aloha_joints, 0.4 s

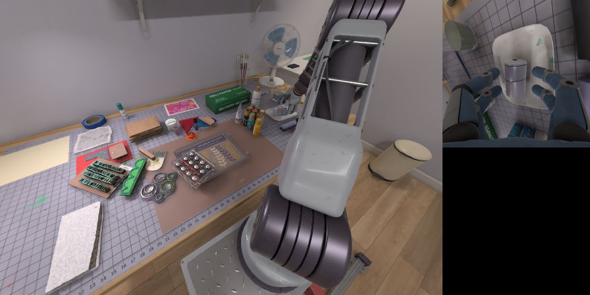R joints 55 49 82 31 30 114, 783 -579 855, 43 -16 -89, -87 19 -46, 54, tips 18 -35 146, 18 35 146, -18 37 147, -18 -35 146. Torso joints 364. Base. Camera 297 149 1336, 59 -35 -73, -51 -86 0
[0.960, 0.852, 1.430, 0.548, 0.520, 1.984, 0.43, 0.018, -0.035, 0.146, 0.018, 0.035, 0.146, -0.018, 0.037, 0.147, -0.018, -0.035, 0.146, 0.364, 0.000, 0.000, 0.000]

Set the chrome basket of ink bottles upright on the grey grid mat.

[0.971, 0.649, 1.610, 0.678, 0.594, 1.527, 0.43, 0.018, -0.035, 0.146, 0.018, 0.035, 0.146, -0.018, 0.035, 0.147, -0.018, -0.036, 0.146, 0.364, 0.000, 0.000, 0.000]
